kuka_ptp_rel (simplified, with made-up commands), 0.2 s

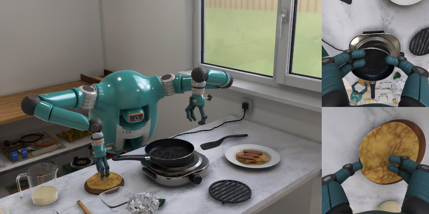R joints 102 90 -88 135 -105 67 -109, 413 -261 805, 18 1 -98, 98 3 18, 55, tips 0 -37 135, 12 35 137, -12 36 137. L joints 108 73 -54 107 -75 103 68, 478 198 1002, 1 -7 -100, 100 10 0, 42, tips 0 30 129, 12 -29 131, -12 -29 130. Torso joints 389. Base. Camera 1962 -611 1662, -87 37 -32, 40 92 -3

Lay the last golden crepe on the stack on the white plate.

R: PTP_REL {A1 -0.07, A2 -0.22, A3 0.01, A4 -0.45, A5 0.04, A6 -0.08, A7 -0.23}
R: GRIP(46.2)
R: SET_thumb({thumb_x 0.0, thumb_y 3.6, thumb_z -0.1})
R: SET_index({index_x 0.0, index_y -2.3, index_z -0.8})
R: SET_middle({middle_x 0.0, middle_y -2.3, middle_z -0.8})
